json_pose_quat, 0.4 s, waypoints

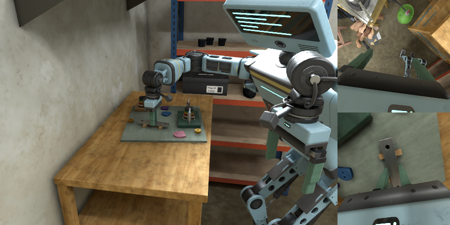R 580 -300 38, 0 0 -100, 51 86 0, 27. L 429 418 244, 0 0 -100, 0 -100 0, 110. Base. Camera 786 801 575, -23 -89 -40, -97 25 0
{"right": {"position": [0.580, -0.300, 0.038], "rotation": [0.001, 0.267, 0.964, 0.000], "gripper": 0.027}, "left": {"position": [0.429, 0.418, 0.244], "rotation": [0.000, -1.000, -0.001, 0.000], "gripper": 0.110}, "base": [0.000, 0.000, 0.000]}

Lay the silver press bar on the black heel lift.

{"right": {"position": [0.564, -0.301, 0.120], "rotation": [0.000, 0.181, 0.984, 0.001], "gripper": 0.018}}
